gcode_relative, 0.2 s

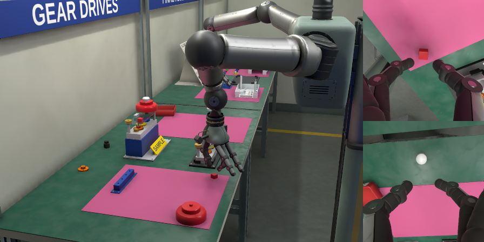R 545 -581 136, 0 0 -100, -100 0 0, 34, tips 0 -27 145, 23 100 131, 0 25 147, -23 102 129. L 366 193 50, 0 0 -100, 85 -53 0, 28, tips 0 24 145, 23 -103 129, 0 -22 147, -23 -99 132. Base. Camera 115 1469 642, 26 -91 -32, -96 -27 -1

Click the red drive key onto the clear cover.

T1 G91 G1 X-0.1 Y0.4 Z-0.1 A0.0 B0.0 C0.0 S34.3
T2 G91 G1 X0.0 Y0.4 Z0.0 A0.0 B0.0 C0.0 S28.6
